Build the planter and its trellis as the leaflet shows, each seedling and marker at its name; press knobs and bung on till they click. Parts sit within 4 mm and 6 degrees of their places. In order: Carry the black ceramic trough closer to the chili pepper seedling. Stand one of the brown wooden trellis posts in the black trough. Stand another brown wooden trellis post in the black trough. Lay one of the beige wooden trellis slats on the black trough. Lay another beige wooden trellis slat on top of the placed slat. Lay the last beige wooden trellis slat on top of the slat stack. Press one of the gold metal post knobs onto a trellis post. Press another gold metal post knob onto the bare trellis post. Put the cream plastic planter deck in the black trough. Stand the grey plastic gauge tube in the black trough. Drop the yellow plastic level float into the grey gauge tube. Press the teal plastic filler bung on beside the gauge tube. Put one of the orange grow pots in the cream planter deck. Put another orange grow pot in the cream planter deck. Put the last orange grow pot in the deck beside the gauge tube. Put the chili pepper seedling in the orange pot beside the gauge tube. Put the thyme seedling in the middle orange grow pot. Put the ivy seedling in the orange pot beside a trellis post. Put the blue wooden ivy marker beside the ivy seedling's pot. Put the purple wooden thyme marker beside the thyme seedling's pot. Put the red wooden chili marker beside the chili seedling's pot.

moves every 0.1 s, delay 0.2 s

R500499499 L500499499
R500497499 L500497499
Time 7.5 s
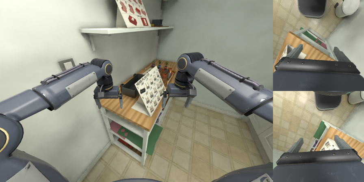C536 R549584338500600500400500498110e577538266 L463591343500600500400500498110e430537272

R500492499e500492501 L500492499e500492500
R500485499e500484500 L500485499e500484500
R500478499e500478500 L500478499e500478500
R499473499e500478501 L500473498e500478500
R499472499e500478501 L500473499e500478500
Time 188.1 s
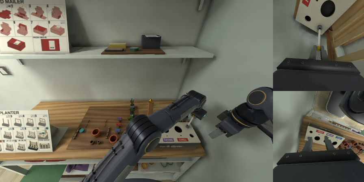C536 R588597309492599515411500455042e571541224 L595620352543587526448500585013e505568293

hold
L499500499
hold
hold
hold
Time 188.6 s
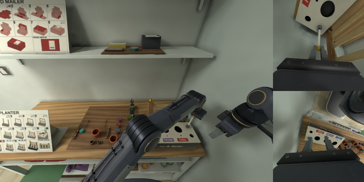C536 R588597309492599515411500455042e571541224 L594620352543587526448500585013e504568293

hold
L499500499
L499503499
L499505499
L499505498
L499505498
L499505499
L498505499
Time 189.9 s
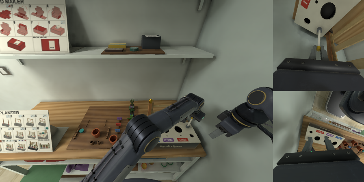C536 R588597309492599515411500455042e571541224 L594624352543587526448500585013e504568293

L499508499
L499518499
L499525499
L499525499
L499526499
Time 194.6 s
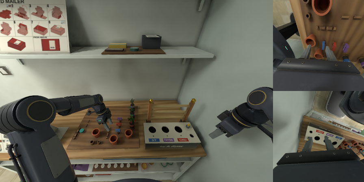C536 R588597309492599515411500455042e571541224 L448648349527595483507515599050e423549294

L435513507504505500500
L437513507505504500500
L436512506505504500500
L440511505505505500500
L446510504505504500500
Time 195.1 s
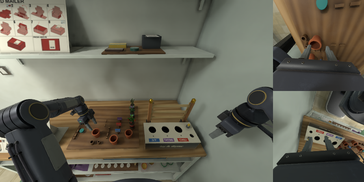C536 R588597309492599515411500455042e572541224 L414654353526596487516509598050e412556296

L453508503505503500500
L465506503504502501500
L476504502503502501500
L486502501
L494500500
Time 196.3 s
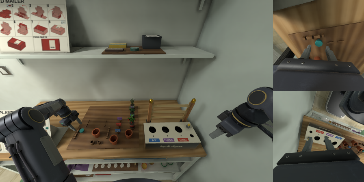C536 R588597309493599515411500455042e572541224 L384660355525597494524500597050e401566298

hold
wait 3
L504508499
L507518498
L508523498
L506522498
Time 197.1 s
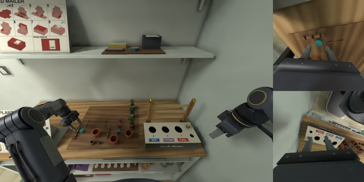C536 R588597309493599515411500455042e572541224 L385661355525597494524500597050e401566298

L505517498
L504512498
L502506498
hold
hold
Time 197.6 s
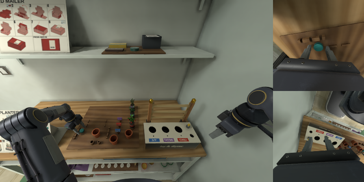C536 R588597309493599515411500455042e572541224 L388671355525597493524500597050e400569301

hold
L501499499500500500460
L501499499500500500460
L500499500500500500460
L500499500
L500499499500500500460
L501499499501500500490
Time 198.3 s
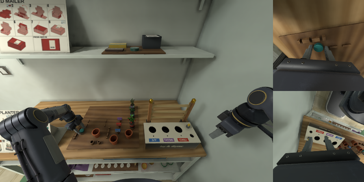C536 R588597309493599515411500455042e572541224 L388672355525597493524500597035e400570301

L501494499501500500490
L501484499500500500490
L507476498499500500500
L518473497498500500500
L532473496496500501500
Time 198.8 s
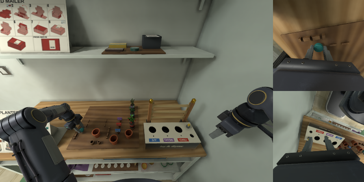C536 R588597309493599515411500455042e572541224 L389667355525597494523500597032e401566299

L546472495495500501500
L556472494494501501500e527477496
L559473493494501501500
L561477493494500501500
L561480493495500502500
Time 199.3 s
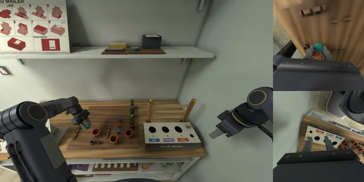C536 R588597309493599515411500455042e572541224 L410654353524596486524508597032e410558297

L562484492495500502500
L562486491496500502500
L561490490496500502500
L563491489497501502500
L564493488497501502500
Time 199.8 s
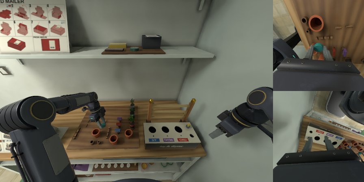C536 R588597309493599515411500455042e571541224 L441646350520595478523517596032e421550295

L563494487
L561495487499499501500
L563495486500499502500
L563494486e532497504
L563494486501499501500e533498503
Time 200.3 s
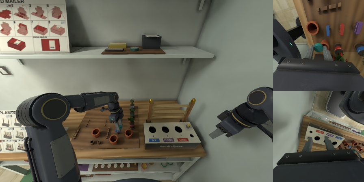C536 R588597309493599515411500455042e571541224 L474643344517595474522522595032e433548298

L561494487501498501500
L563494487502498501500
L562494488502498501500
L560494489502498501500
L559495491502498501500
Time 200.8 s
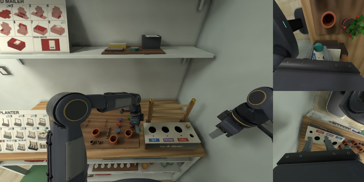C536 R588597309493599515411500455042e571541224 L507640338514596477520520596032e450547300

L561495493503497500500
L563497495504497499500
L563498496504496499500
L564500497504496498500
L564502498504495498500
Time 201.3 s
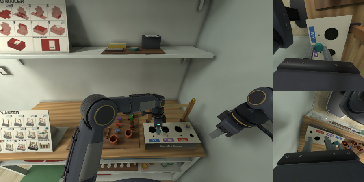C536 R588597309493599515411500455042e571541224 L539638335514597481515516598032e470552302

L563504499505495497500
L561505499506494496500
L556506500506494496500
L549506501505495496500
L543507501505496496500
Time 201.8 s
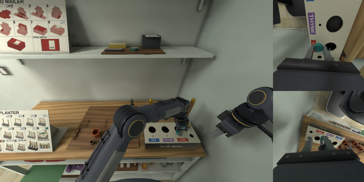C536 R588597309493599515411500455042e571541224 L572640334519598491506508599032e493564301

L538506500504496496500
L532505500504496496500
L523503501503497497500
L513502500502498498500
L504500500
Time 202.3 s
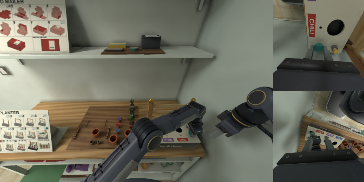C536 R588597309493599515411500455042e571541224 L592644335525597499499501600032e509579298

L500499499
L499499499
hold
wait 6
L497499499
hold
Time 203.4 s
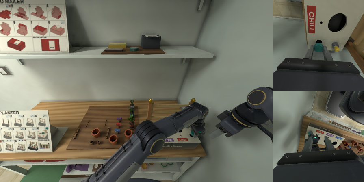C536 R588597309492599515411500455042e571541224 L595644335526597500498500600032e511582297

hold
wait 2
L498501499
L498504499
L498505499
L497505499
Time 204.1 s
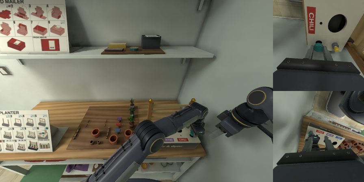C536 R588597309492599515411500455042e571541224 L594644335526597500498500600032e511581297

L497505499
L498505499
L499505499
L498506499
L498508499
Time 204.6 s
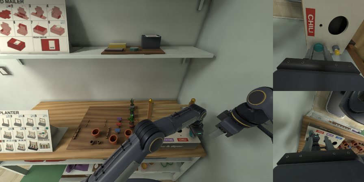C536 R588597309492599515411500455042e571541224 L594647335526597500498500600032e510581298

L498509499
L498511499
L498512499
L498514499
L498513499
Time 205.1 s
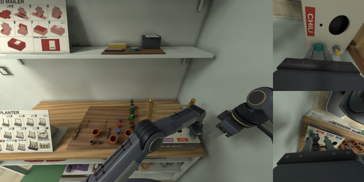C536 R588597309492599515411500455042e571541225 L594648336527596501498500600032e510581298

L498516499
L498518499
L499500500500500501500
L498499499
hold
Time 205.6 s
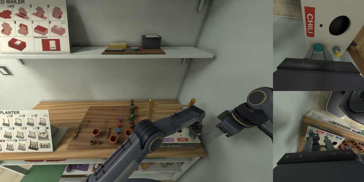C536 R588597309493599515411500455042e571541225 L595649336528596501498500600032e511581298

hold
hold
L499499499
L498499499500500501518
hold
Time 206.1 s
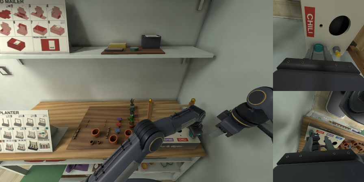C536 R588597309492599515411500455042e571541224 L594649335527596501498500600032e510581298

hold
hold
hold
hold
L498496498
L495487498
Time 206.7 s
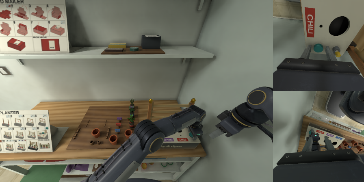C536 R588597309492599515411500455042e571541224 L594649336526597501498500600050e510581298

L491479499
L486479500499498501500
L479484500498497502500
L468487501497494503500
L458488501496492504500
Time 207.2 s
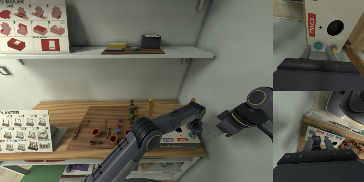C536 R588597309492599515411500455042e571541224 L590642336525597500496501600050e508577297

L445490502495490506500
L438492502495488507500
L433495502495487506500
L432498502496487506500
L433502502496487506500
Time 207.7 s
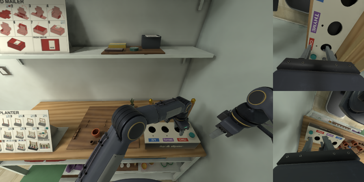C536 R588597309492599515411500455042e571541224 L564637337517599497479507597050e493561298

L434504502496487505527
L432506503496487505500
L432506504496487504500
L433507504497487504500e469487494
L434506504497486504500e471489493
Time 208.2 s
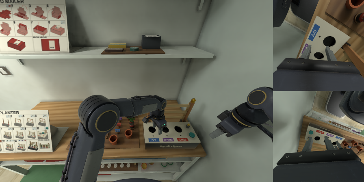C536 R588597309492599515411500455042e571541224 L530639338510599493456511589050e473549296

L435506505498486504500e472491493
L434506506498486503500e471492494
L434506506498486503500
L434506506499485503500
L436507506500486502500
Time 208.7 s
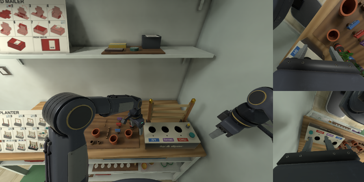C536 R588597309492599515411500455042e571541224 L496643341507599490435512575077e457543292

L436507506500486502500
L434508506501485503500
L434508506502485503500
L436508505502485503500
L436508505502485503500
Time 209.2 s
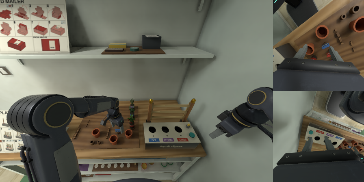C536 R588597309492599515411500455042e571541224 L463647344505600492417509555077e443541289

L437507505503485503500
L442506504503487503500
L451504503503489503500
L461503502503490502500
L474502501502493502500
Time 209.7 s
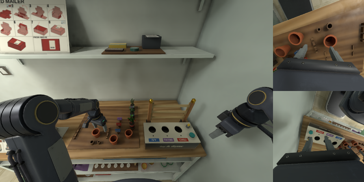C536 R588597309492599515411500455042e571541224 L431651346502600497405503532077e434542288

L483501500501496501500
L492500500
L497500499
hold
hold
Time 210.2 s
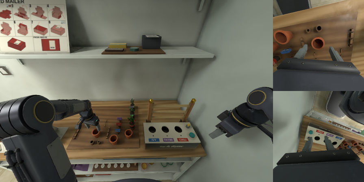C536 R588597309493599515411500455042e571541224 L421652347501600499403501524077e430543288

hold
hold
L501499499
hold
L501500499
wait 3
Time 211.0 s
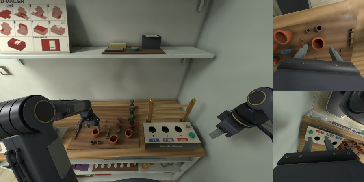C536 R588597309493599515411500455042e571541224 L421652347501600499403501524077e430543288

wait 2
L500508499
L501517499
L501521499e505507514
L500520499
L500517498
L500512498
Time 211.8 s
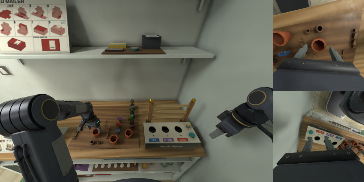C536 R588597309493599515411500455042e572541224 L422658347501600499403501524077e431545292

L500506499
hold
hold
hold
L499499499501500501460
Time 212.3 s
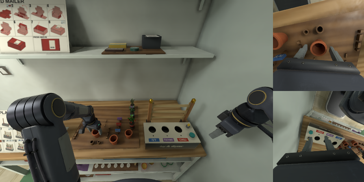C536 R588597309493599515411500455042e571541224 L422664347501600499403501524077e432547296

L499499499500500501460
L500499499500500500460
hold
L500499499500500500460
L500499499500500500460
L500499499500500500490
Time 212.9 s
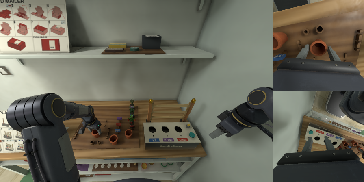C536 R588597309493599515411500455042e571541224 L421664347500600499403500524058e432547296

L500500499500500500490
L500493499500500500490
L500482499
L506473499
L517471498499500499500
L532472499
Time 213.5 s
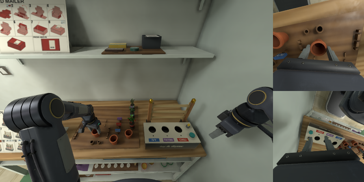C536 R588597309493599515411500455042e572541224 L422660347500600499403500524057e432546294

L545472499
L557473498499501499500
L562478496498501499500
L565483496
L567485496
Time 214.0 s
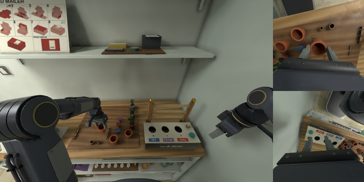C536 R588597309493599515411500455042e571541224 L440646347501600498403501524057e437540285

L566486496
L567486496500501500500
L566486495e532500501
L565487494501500500500
L565489494502500500500
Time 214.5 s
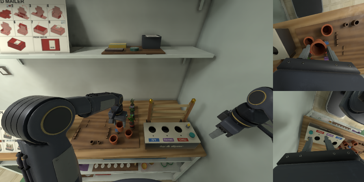C536 R588597309493599515411500455042e571541224 L474638346501600497403502525057e449539285

L563493495502500500500
L559497497502500500500
L554501499502499500500
L547503501
L539504503
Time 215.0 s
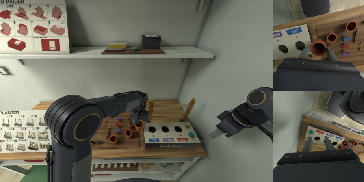C536 R588597309493599515411500455042e571541224 L506634344500600499403500525057e466542286

L530504503500499500500
L523504502
L514502500
hold
hold
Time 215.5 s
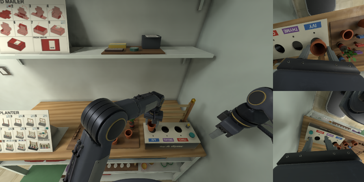C536 R588597309492599515411500455042e571541224 L526636346499600500403499524057e480548290

L498499500
hold
hold
hold
hold
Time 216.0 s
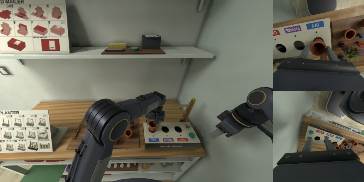C536 R588597309492599515411500455042e571541224 L528636346500600500403500524057e480549291

hold
hold
hold
L498499499
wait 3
L499508499
L499517499
L499523499
L499521499
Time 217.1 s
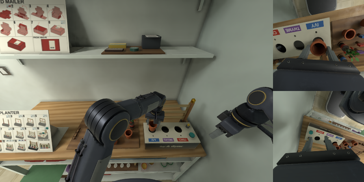C536 R588597309492599515411500455042e571541224 L527637346500600500403500524057e481549291

L499518499
L499513499
L499509499
L499506499
L499503499
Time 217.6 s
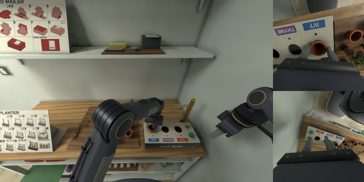C536 R588597309492599515411500455042e571541224 L527648346499600500403500524057e483552294

L499501499
hold
hold
L499499499500500500520
hold
hold
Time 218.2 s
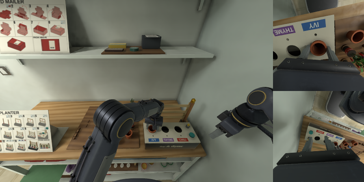C536 R588597309492599515411500455042e571541224 L527650346500600500403500524057e483552294

hold
L499498499
L498489499
L497480499
L494477498
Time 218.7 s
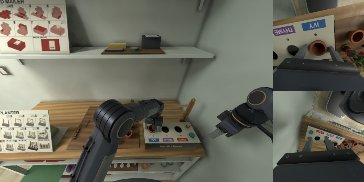C536 R588597309492599515411500455042e571541224 L527649346499600500403500524077e483552294

L489481497
L478486494
L466490492501501499500e478484487
L453498491
L445505490500501500500
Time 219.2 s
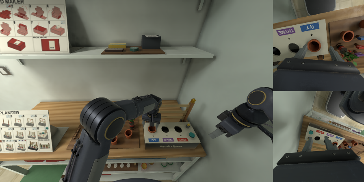C536 R588597309492599515411500455042e571541224 L521640345500600500403500524077e478548291

L439511491499500500500
L438513491
L438513491499500500500
L438513491499500501500
L440513491
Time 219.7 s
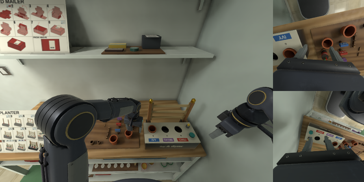C536 R588597309492599515411500455042e571541224 L492644340501600500403501525077e461540285

L444513491500499501500
L452511492
L461509493
L473506495
L482504496
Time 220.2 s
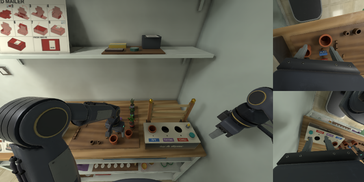C536 R588597309492599515411500455042e571541224 L464651336500600499403500524077e447538283

L491501498
hold
hold
hold
L499500499
hold
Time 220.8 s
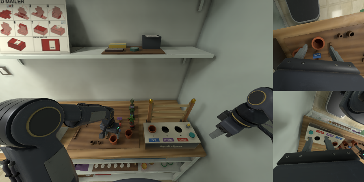C536 R588597309493599515411500455042e571541224 L458652335500600499403500524077e443538282

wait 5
L501500499
hold
hold
hold
L500508499
L501517499501499500500
L501522499
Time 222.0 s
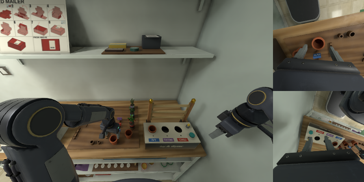C536 R588597309493599515411500455042e571541224 L458653335500600499403500524077e443538282

L500520499
L499517499
L499512499
L500506499
hold
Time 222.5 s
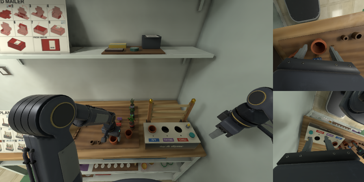C536 R588597309492599515411500455042e571541224 L458662335500600500403500523077e446541289

hold
hold
L499499499500500499460
L499499499500500499460
L499499499500500500460
hold
